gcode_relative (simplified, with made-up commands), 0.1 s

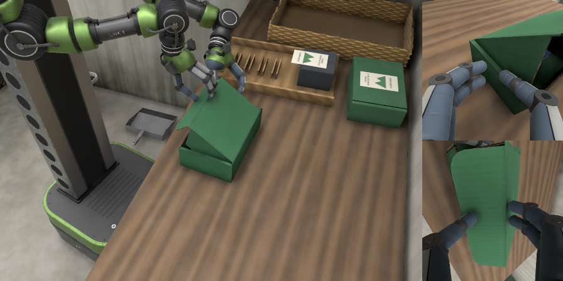R 473 71 978, 56 10 -82, 80 15 57, 43, tips 0 -30 145, 12 30 147, -12 30 147. L 505 193 908, 75 -46 -48, -52 -85 1, 18, tips 0 18 145, 12 -17 147, -12 -17 147. Base. Camera 933 -601 1687, -36 56 -74, 84 54 0

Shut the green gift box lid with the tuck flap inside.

T1 G91 G1 X8.6 Y1.3 Z-5.6 A0.0 B0.0 C-1.0 S42.7
T1 M100 (thumb) 0.0 1.0 -0.2
T1 M100 (index) 0.0 -1.4 -0.1
T1 M100 (middle) 0.0 -1.1 0.1
T2 G91 G1 X0.0 Y0.0 Z0.0 A0.0 B0.0 C0.0 S17.9
